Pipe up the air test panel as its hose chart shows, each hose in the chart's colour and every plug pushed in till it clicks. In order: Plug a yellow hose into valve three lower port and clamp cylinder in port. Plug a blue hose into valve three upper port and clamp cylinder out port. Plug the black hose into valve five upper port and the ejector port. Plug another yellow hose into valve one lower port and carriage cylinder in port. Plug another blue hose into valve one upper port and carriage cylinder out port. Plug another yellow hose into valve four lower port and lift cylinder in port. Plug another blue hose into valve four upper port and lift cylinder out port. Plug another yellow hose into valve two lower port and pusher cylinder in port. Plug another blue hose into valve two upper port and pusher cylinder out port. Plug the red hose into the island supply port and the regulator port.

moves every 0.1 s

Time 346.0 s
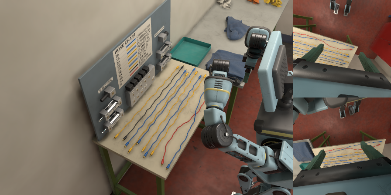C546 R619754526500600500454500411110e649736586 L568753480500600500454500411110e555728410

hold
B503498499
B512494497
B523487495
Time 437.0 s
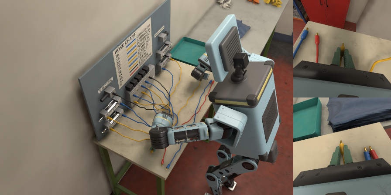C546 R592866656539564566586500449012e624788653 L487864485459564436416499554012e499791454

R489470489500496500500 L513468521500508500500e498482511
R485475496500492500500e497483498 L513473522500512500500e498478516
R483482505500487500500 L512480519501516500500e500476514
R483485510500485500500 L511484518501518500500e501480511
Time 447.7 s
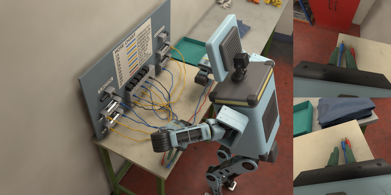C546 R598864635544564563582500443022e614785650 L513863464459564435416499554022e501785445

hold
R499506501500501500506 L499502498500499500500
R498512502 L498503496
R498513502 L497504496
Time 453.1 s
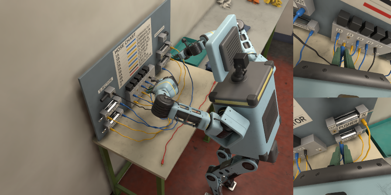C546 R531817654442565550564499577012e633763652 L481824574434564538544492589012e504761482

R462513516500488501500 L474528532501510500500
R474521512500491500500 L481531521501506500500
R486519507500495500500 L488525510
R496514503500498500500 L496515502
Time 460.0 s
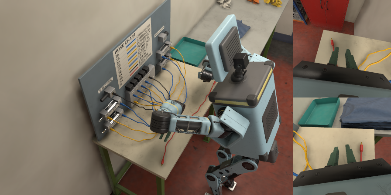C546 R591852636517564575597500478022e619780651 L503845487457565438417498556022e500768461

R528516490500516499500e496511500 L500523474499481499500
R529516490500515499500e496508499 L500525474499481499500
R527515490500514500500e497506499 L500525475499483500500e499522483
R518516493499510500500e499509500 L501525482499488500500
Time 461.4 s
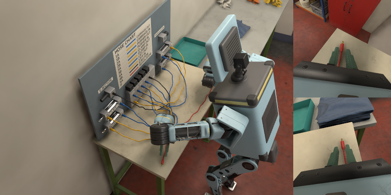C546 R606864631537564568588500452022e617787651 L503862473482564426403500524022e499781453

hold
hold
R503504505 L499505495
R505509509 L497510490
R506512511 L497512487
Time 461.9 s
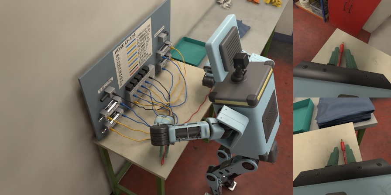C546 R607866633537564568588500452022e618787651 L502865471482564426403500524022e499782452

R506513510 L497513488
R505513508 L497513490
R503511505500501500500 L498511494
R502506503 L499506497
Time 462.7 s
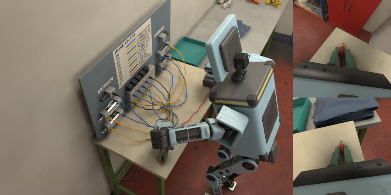C546 R609871637538564567587500451012e621790652 L501870466482564426403499523022e500785449

hold
hold
hold
hold
hold
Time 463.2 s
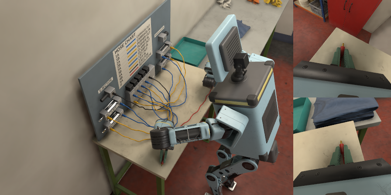C546 R609871637538564567587500451012e621790652 L501870466482564426403499523012e500785449

R499495499 L501490505
R497487496 L503477511500501500500
R494479492500499500500 L503467521501504500500
R491474489500498500500 L504463527502509500500e500476513
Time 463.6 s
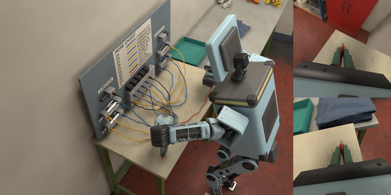C546 R607864634537564567588500452012e621787652 L502859473478565427404499528012e500781450

R485472493500495500500 L502466529503514501500
R480472500500492500500e495478497 L501472528503517502500
R478475506500489501500e499475498 L500476527504518502500
R478478510500487501500e504479499 L500477527504518501500
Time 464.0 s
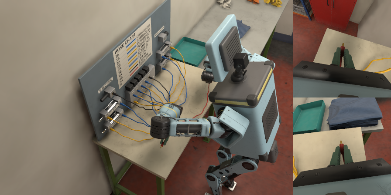C546 R598853635527565572594500465012e619778651 L503847485459568439414495551012e500771456

R478480511500487501500e507482500 L500477526504518501500
R478478512500487501500 L500475528505519502500
R479478511500487501500 L501477529504519502500
R479477511500487501500 L501478531504518502500
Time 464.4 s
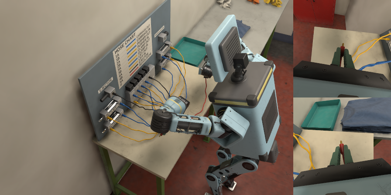C546 R589843640511565575599501484012e623770651 L503836498442570457432489573012e502764460

R479477511500487501500 L501479534504518501500
R480477511500487501500 L501480536504518501500
R480477510500487501500 L500481541504518502500e505483514
R480477510500487501500 L501483545505518502500e506484517
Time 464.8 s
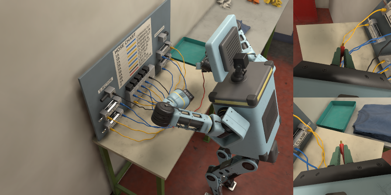C546 R580833644496565576600502503012e630764651 L503828514432570479455483588012e504757465

R479477510500487501500 L501484550505519502500
R480477510500487501500 L501486552504519501500
R479475510500487502500 L501485554504518501500
R479477510500487502500e519501502 L502485554505518502500
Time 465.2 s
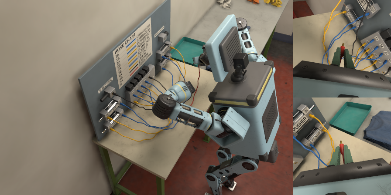C546 R570823649480565573597504523012e638760651 L503821537428569502481477595012e506753474

R480477510500487501500e519504503 L504487556505518502500
R480477509500487501500e517506503 L505490558504517501500
R480476509500487501500e516507503 L506493558504515501500
R480476509500487501500 L508495557504513501500
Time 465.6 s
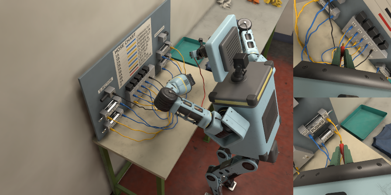C546 R561812653466565567591505541012e646762653 L506817563430567524505471596012e508752485

R480476509500487501500 L509497556503511501500
R480477509500487501500 L510500556502510501500e511505535
R480477509500487501500 L510500557503510501500e513506535
R480476509500487501500 L510502557503510501500e512509532
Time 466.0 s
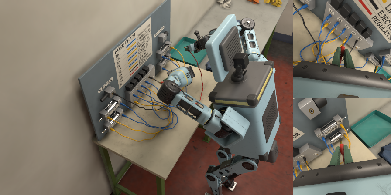C546 R553802657453565559581506559012e650761653 L510816588433565537520468593012e513755500

R479478509499487501500 L507508555503511501500e511515531
R477479509499487502500 L502515553503511501500e511520530
R475483511500488502500 L495527548503510501500
R474484512500488501500 L489534542503510501500
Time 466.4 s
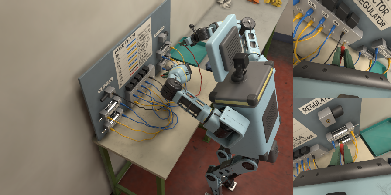C546 R542794661441565549568508573012e650760652 L510825610439562549535465587012e517763514

R473490513500489500500 L485541536502510501500
R472493513500490501500 L484542534502510501500
R473498513500492501500 L484544531503509500500
R475499514500493501500 L485543526502507500500
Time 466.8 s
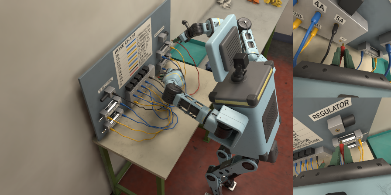C546 R530791667435565540557508581012e644760652 L503843625446560559547463580012e518779521

R479500511500494501500 L488538517501504500500e508529511
R485500508500496501500e490498499 L491530508501502500500e506521508
R493499504500498501500 L495517502
R498498501
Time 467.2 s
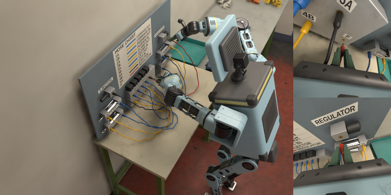C546 R525791670432564536553509584012e639760652 L500853629448559561549462578012e521789524

L500501499
hold
hold
hold
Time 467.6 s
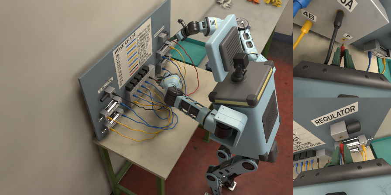C546 R525791670432564536553509584012e639760652 L500853629448560561549462579012e521789524

L499500499
L499501499
hold
hold
hold
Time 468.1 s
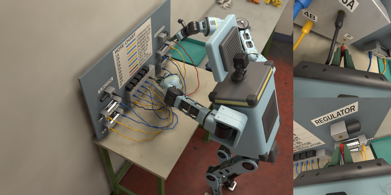C546 R525791670432564536553509584012e639760652 L500853628448560561549462579012e521789524

hold
hold
R496501503 L496499504
R492501506 L492499507
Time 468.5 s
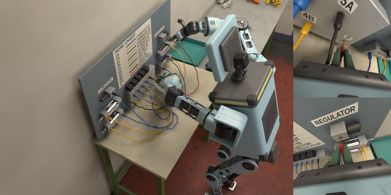C546 R524791671432564536553509584012e639760652 L499853630448560561549462579012e521789525

R490501507 L491500507
R490501507 L491500506
R490500506 L491500506
R490500506 L490500507
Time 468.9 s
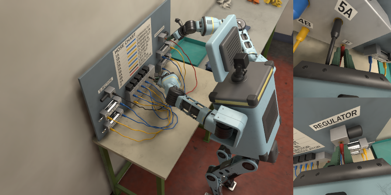C546 R520792673432564536553508584012e634760651 L495853632448560561549463579012e523791526

R488500507 L489500508
R488500507 L488500508501500501500
R489500507 L488500508
L492500505
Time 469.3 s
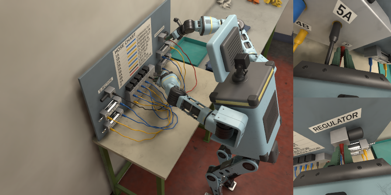C546 R519791674433565536553508584012e631761650 L494853633448561560548463579012e525793528

R496500502 L495500503
R500500500 L499500501
R501500499 L500500500
hold
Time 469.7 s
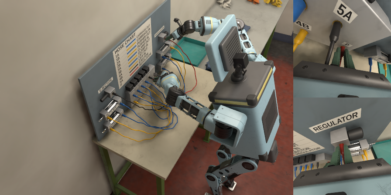C546 R519792674432564536553509584012e633761651 L494853633448560561549462579012e523792527

hold
R499500500500499500515 L499500500500500501514
R499500500500499500510 L499500501500500501510
R500500500500500500500 L499500501
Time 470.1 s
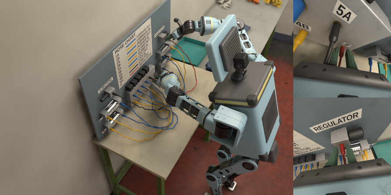C546 R518792674432564536552509585022e633761651 L494853633447559561549463579022e524792527

hold
hold
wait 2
R501499500 L500499499
R502497499 L502497498
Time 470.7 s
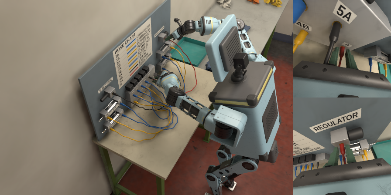C546 R519791674432564536553509585022e633761651 L494853632447559561549463579022e524792527

R505494497 L507492492
R508491495 L513484486
R513486492e512492499 L521473484e489470488
R518482490 L527465483
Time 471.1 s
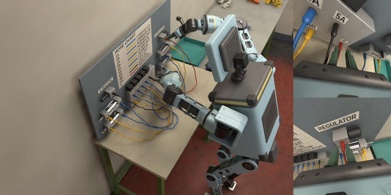C546 R523786671432564536553509585022e636759651 L501844627447559561549463579022e520784523

R520478488 L526460480499500501500
R521477487 L521458476498500502500
R523477487500500499500 L513458470497499504500
R526480488501500499500 L506459465496499506500e495459476
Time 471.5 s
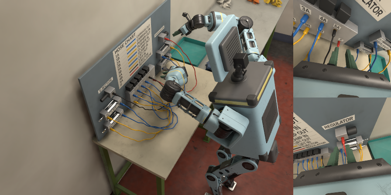C546 R533776666432564536553508585022e645756651 L509826615444558559551468580022e516768515

R530486489501500499500 L503459463496499507500
R534491491501500499500e525511503 L501460462496499507500
R535495494502500499500e526519505 L501460461495499507500
R535498496502500498500 L500461462495499507500
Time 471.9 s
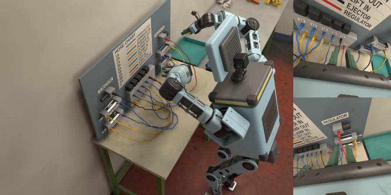C546 R548773662433564538553506585022e656761652 L510808598437555555553478582022e515752503

R536499496502500498500 L500460462496499507500
R536500496e526518500 L500460461496499507500
R535500496502500499500e525518499 L501460462495499507500
R535500496502500498500e523518498 L501461462495499507500e504479466
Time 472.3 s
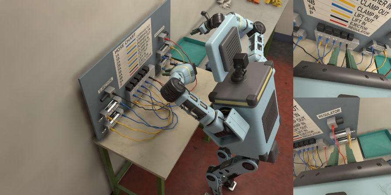C546 R564772661434564539553502585022e668768652 L510791581431551551554489584022e517739488

R533499496502500498500e521517497 L501460463496499507500e499489466
R530501496 L500462464496498507500e493499468
R524501497501500499500 L499469469496498506500e490507476
R516500499 L499477478497499504500e493506483
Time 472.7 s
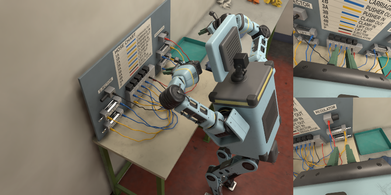C546 R576772659435564541553500585022e677774651 L511776566425547547553499585022e515738474

R508501500 L499488489
R502500500 L500496497
hold
hold
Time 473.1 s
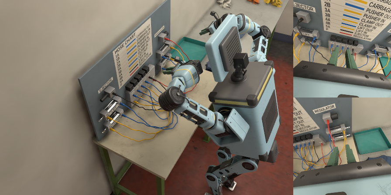C546 R577772659435564540553500585022e678775650 L511774565425547547553500585022e514738472

hold
hold
hold
hold
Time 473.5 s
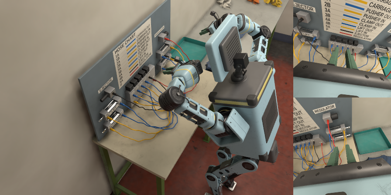C546 R577772659435564540553500585022e678775650 L511774565425547547553500585022e514738472

hold
hold
hold
hold
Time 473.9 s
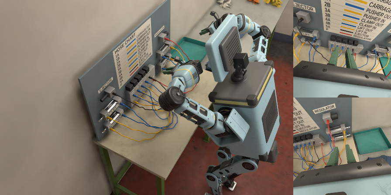C546 R577772659435564540553500585022e678775650 L511774565425547547553500585022e514738472

done
